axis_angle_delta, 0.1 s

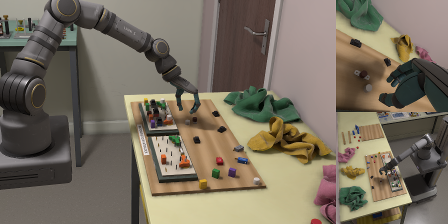R 558 117 76, 0 0 -100, 85 -52 0, 25, tips 13 20 104, 17 58 105, 3 58 105. Base. Camera 169 -1134 676, 23 88 -43, 97 -23 4

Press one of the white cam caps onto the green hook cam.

position: 0.7 1.2 -2.3; rotation: 0.10 0.01 -0.99 2.2; gripper: 2.5; thumb: 0.0 0.0 0.0; index: 0.0 0.0 0.0; middle: 0.0 0.0 0.0
base: 0.0 0.0 0.0
